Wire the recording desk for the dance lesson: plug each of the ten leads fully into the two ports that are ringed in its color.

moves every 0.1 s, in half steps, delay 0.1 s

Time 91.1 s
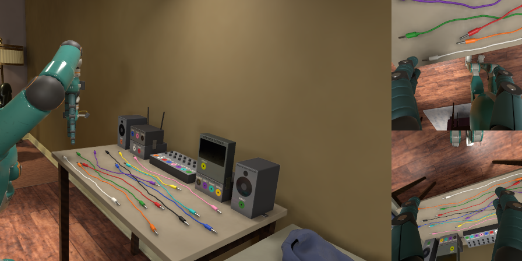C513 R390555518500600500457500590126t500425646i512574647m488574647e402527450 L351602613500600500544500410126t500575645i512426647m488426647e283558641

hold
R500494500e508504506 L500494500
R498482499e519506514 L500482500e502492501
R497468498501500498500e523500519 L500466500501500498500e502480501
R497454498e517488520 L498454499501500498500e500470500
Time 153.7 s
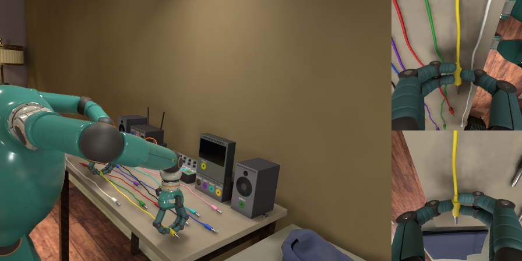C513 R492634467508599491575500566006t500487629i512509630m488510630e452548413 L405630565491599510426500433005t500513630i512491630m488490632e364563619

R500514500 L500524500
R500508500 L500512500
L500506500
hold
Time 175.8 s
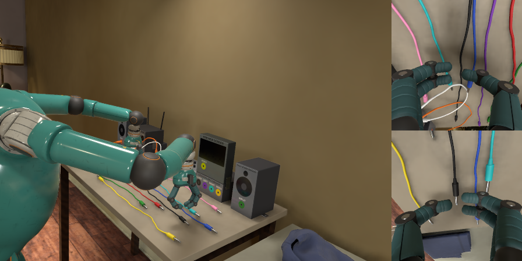C513 R500626496506599490583500556014t500484629i512515630m488515630e476568429 L430625606493599510419500442015t500516630i512485631m488485631e359559601

R500504500498500499500
R500500500
hold
hold
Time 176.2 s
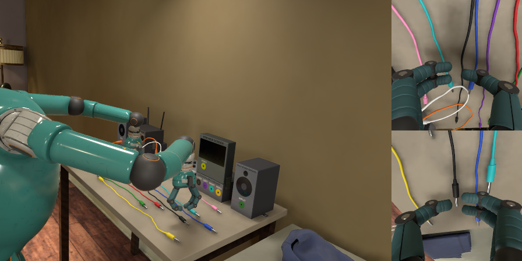C513 R500627496507599489583500556014t500484629i512515630m488515630e476568429 L430626607493599510419500442015t500516630i512485631m488485631e359560601

R499508502
R496518505
R495532506502498501500
R495540506
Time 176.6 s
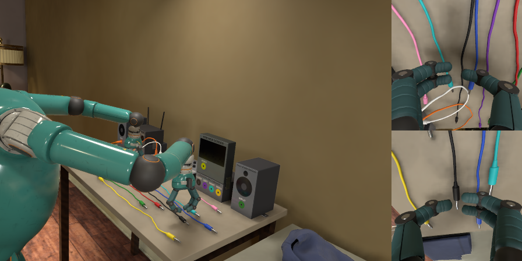C513 R500630496507599490583500556014t500484629i512515630m488515630e475569430 L430626607493599510419500442015t500516630i512485631m488485631e359560601

R497540503
R499532502
R499520502
R500512500
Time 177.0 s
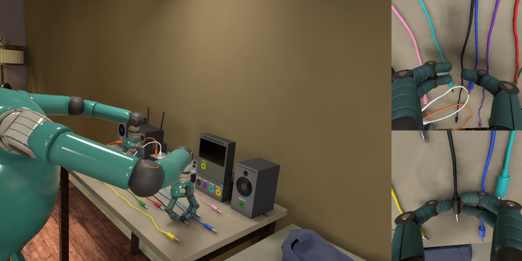C513 R499637497506599490583500556014t500484629i512515630m488515630e475573431 L430626607493599510419500442015t500516630i512485631m488485631e359560601

hold
Ri500500501
hold
hold
Rt500504500i500497501m500496500
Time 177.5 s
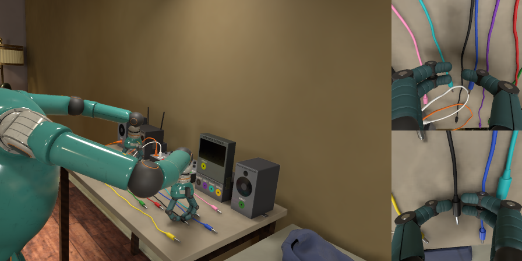C513 R499638497507599490583500556014t500484629i512515630m488515630e475574431 L430626607493599510419500442015t500516630i512485631m488485631e359560601

Ri500496501m500495500
Rt500504500i500496501
Rt500498500i500496501m500501500
Rt500503498i500498499m500497498
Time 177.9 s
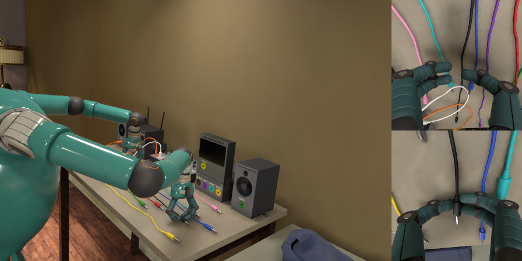C513 R499638497507599491583500556009t500487630i512512630m488513631e475574431 L430626607493599510419500442015t500516630i512485631m488485631e359560601

Rt500510493i500494496m500491495
Rt500516489i500490493m500486492
Rt500516489i500488493m500486492
Rt500516490i500487493m500486492
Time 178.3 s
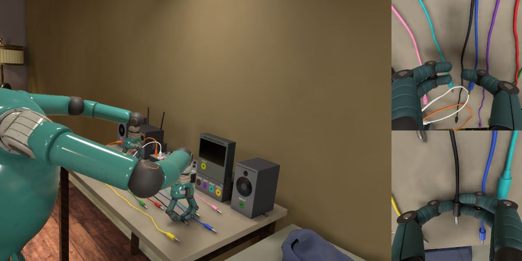C513 R499638497507599490583500556007t500488628i512511629m488512630e475574431 L430627607493599510419500442015t500516630i512485631m488485631e359560601

hold
hold
R503496497m500485492
R505488494
R512476486
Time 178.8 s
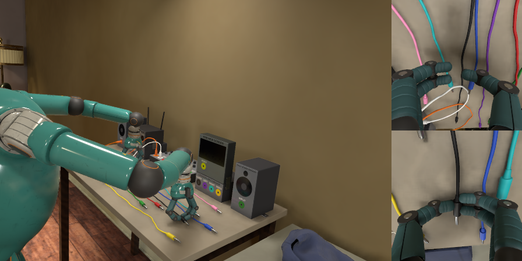C513 R499638497506599490583500556006t500489628i512511629m488512630e475574430 L430626607493599510419500442015t500516630i512485631m488485631e359560601

R519468479
R528468466
R538470454
R547474443
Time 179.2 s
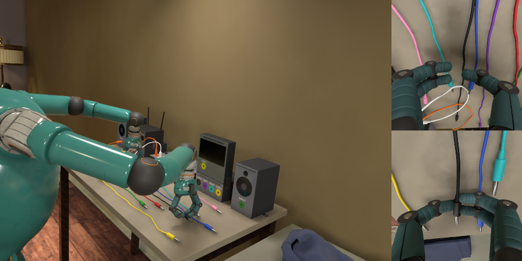C513 R502633493507599490582500557006t500489628i512511630m488512630e475570427 L430626607493599510419500442015t500516630i512485631m488485631e359560601

R549478439
R550480437498502499500
R551482439e495472469
R551482439
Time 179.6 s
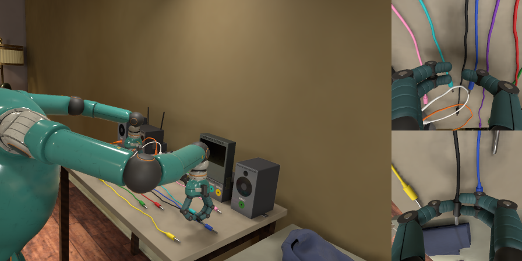C513 R514627479507599490583500556006t500489628i512511630m488512630e474565419 L430626607493599510419500442015t500516630i512485631m488485631e359560601

R553480437
R553482437500502500500
R551484436
R550486437
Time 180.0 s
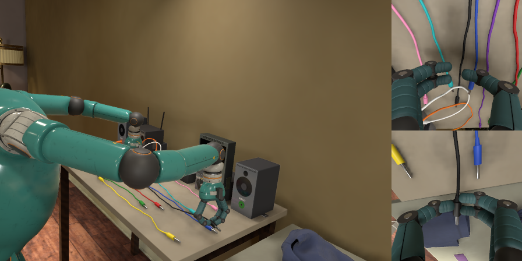C513 R525623466507599490583500555006t500489628i512511630m488512630e473560414 L430626607493599510419500442015t500516630i512485631m488485631e359560601

R553486437
R553486437
R553486437
R551486436
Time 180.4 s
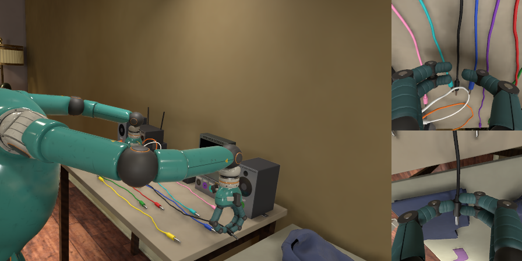C513 R536620452506599490584500555006t500489628i512511630m488512630e473559413 L430626607493599510419500442015t500516630i512485631m488485631e359560601

R551486439
R546488445498502499500
R540492452
R528494466
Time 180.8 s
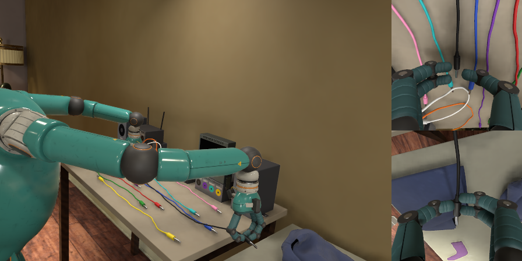C513 R547617439507599490584500554006t500489628i512511630m488512630e474558416 L430626607493599510419500442015t500516630i512485631m488485631e359560601

R517496480
R508498491
hold
hold
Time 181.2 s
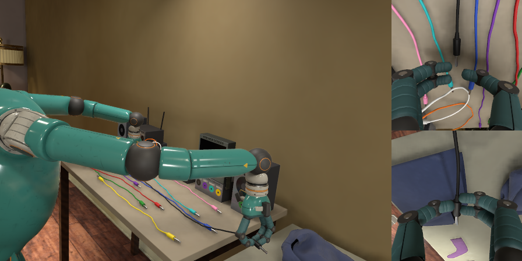C513 R551616434507599490584500554006t500489628i512511630m488512630e475558420 L430626607493599510419500442015t500516630i512485631m488485631e359560601

hold
L505504494
L512508486
L521516476498498499500
L526522470
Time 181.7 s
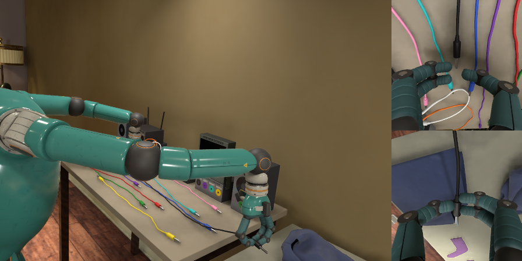C513 R551616434507599489584500554006t500489628i512511630m488512630e475558420 L431627605493599510419500442015t500516630i512485631m488485631e360561600

L521528473500498500500
L514532481500498500500
L507532492
L503526497e507508492
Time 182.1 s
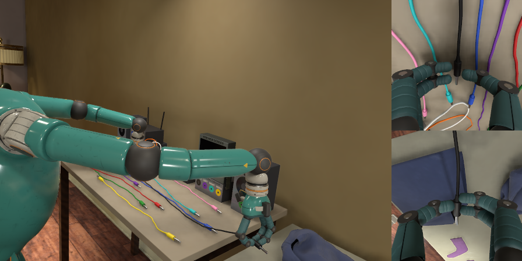C513 R552616434507599489584500554006t500489628i512511630m488512630e475558420 L435633600493599509420500440015t500516630i512485631m488485631e365564596

L500518500
L500508500
R500502500501500501500
Lt500499500
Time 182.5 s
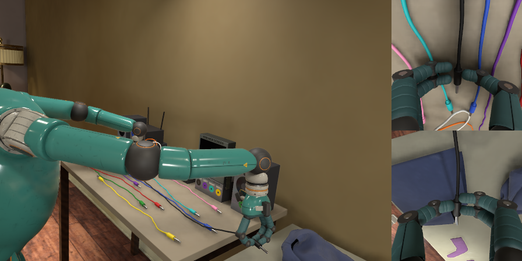C513 R551616434507599489584500554006t500489628i512511630m488512630e475558420 L436636599493599509420500440014t500516630i512485630m488485631e366565595

hold
hold
hold
Lt500495500i500504501m500505500
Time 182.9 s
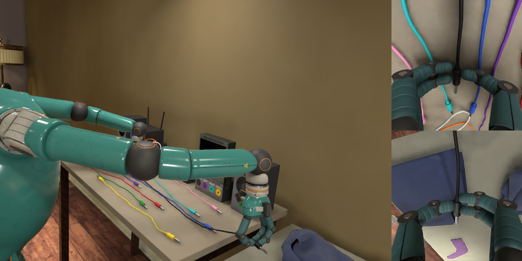C513 R551616434507599490584500554006t500489628i512511630m488512630e475558420 L436637600493599509420500440014t500516630i512485630m488485631e366565595

hold
Lm500505500
Lt500500499i500500501m500501499
Lt500492495i500506497m500507496
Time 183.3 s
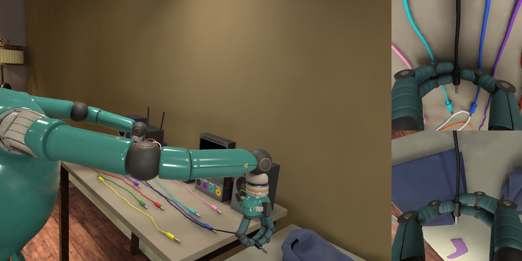C513 R551616434507599490584500554006t500489628i512511630m488512630e475558420 L436636600494599509420500440009t500513630i512487630m488487631e366565595

Lt500486490i500511494m500513492
Lt500482487i500514492m500516491
Lt500484489
Lt500484489
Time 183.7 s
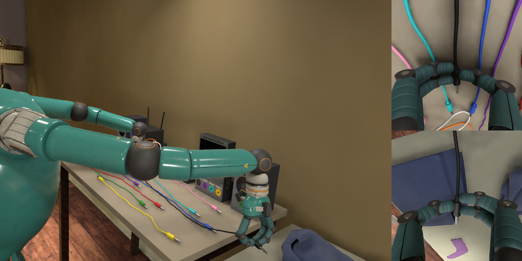C513 R551616434507599490584500554006t500489628i512511630m488512630e475558420 L436637600493599509420500440006t500511629i512488629m488488630e366566596

hold
hold
R495496503 L500496497
R485492508500498500500 L504486493
R470484516500496500500 L509466487
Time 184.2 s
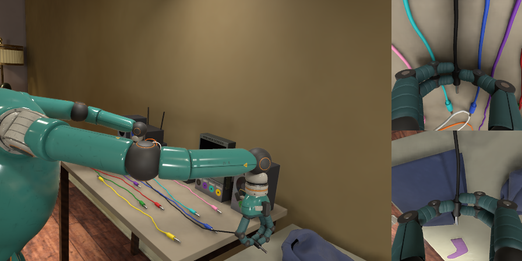C513 R551616434507599490584500554006t500489628i512511630m488512630e475558420 L436637599493599509420500440006t500511629i512488629m488488630e366565596

R456476523500496500500 L510448480
R444476528500494500500e481472446 L504434471
R436480534500494500500 L494426468
R430486537 L477424472
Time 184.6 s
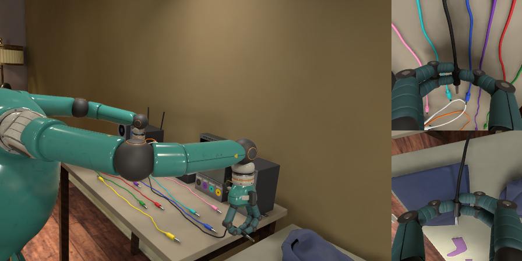C513 R541611439508599490582500557006t500489628i512511630m488512630e471554410 L437624594493599509420500440006t500511629i512489630m488488630e367561596

R429488538502496501500 L462428477e470456522
R427494537 L443448492500498500500
R427496537500496500500 L425464509
R427500537499496502500 L411484525500498503500
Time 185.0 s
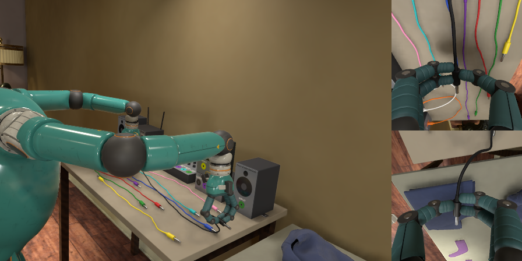C513 R525609447508599490580499559006t500489628i512511630m488512630e467549401 L427611590494599510420501440006t500511629i512489630m488488630e360552601

R429496538 L406490537500498503500
R430496537502498501500 L403494540499496502500
R430496537501496501500 L402494539
R430496537 L400494537499498501500
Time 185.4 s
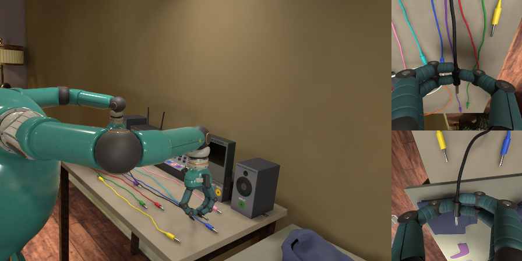C513 R510608455508599490579499561006t500489628i512511630m488512630e465546398 L407609598493599509421500438006t500511629i512489630m488488630e341550609

R430496537500496500500 L402494539499498502500
R429496538 L403494540e401474503
R429498538500498503500 L402494539500498503500
R430498537500496503500 L403494537499496502500
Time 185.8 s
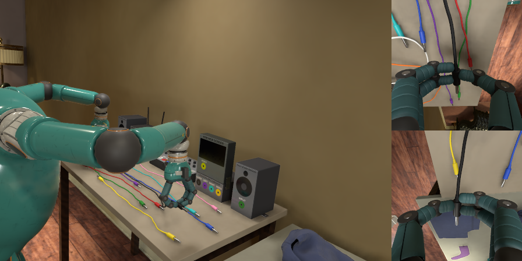C513 R496608462509599490578499563006t500489628i512511630m488512630e465545398 L388608606493599509422500438006t500511629i512489630m488489630e318546612

R430498537 L403496537499496502500
R431500535500498500500 L402494539
R438504534500498500500 L402494539499498502500
R451518526 L403494537
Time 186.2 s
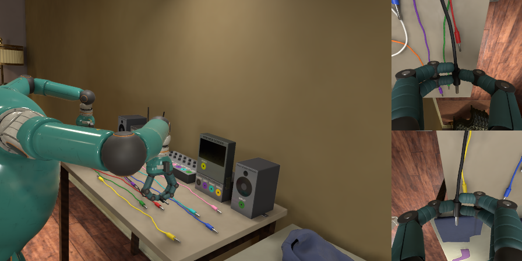C513 R479607471509599490576500565006t500489628i512511630m488512630e467548401 L365606615492599509423500436006t500511629i512489630m488489630e297541608

R466530518501498501500 L407496536499498501500
R482546508 L420510531
R496556502 L438526525502498501500
R501564498e502522501 L461548517
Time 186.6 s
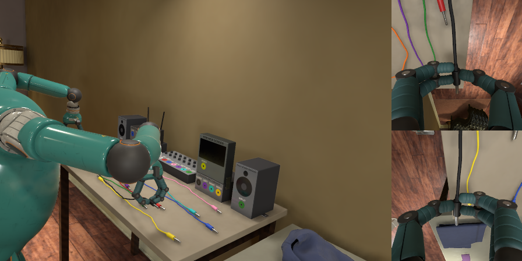C513 R473613475508599491575500566006t500489628i512511630m488512630e469554405 L348606622492599509424499435006t500511629i512489630m488489630e281534600

R501564498 L478564510
R503562497 L490576505
R504554498 L495576503
R501550498 L497574500
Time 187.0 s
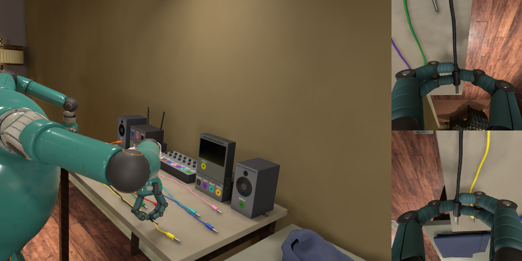C513 R473628474508599491575500566006t500489628i512511629m488512630e469559405 L342621625491599509425499434006t500511629i512489630m488489630e279536600

R500542500 L498564499
R500530500 L500548500
R500520500 L500534500
R501512498 L500520500
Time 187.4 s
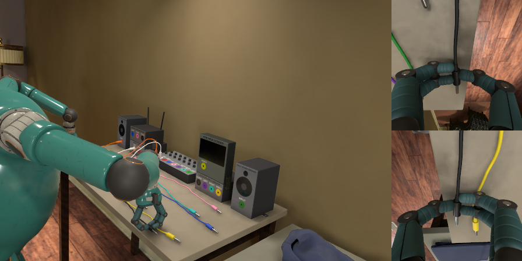C513 R473636474508599491575500566006t500489628i512511629m488512630e469564405 L341633625491599509425499434006t500511629i512489630m488489630e281542602

R498508499 L500510500
L500504500498500499500
R500500500
hold
